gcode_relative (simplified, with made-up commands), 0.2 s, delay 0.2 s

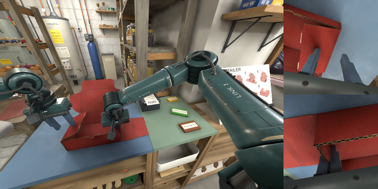R 464 -26 20, 34 1 -94, 5 100 3, 2. L 476 176 97, 11 -8 -99, 7 100 -7, 45. Base. Camera 114 -31 405, 81 -29 -51, -34 -94 0

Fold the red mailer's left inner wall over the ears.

T1 G91 G1 X0.0 Y0.0 Z0.0 A0.0 B0.0 C0.0 S0.0
T2 G91 G1 X13.8 Y3.7 Z25.5 A2.2 B-0.4 C-0.1 S42.7
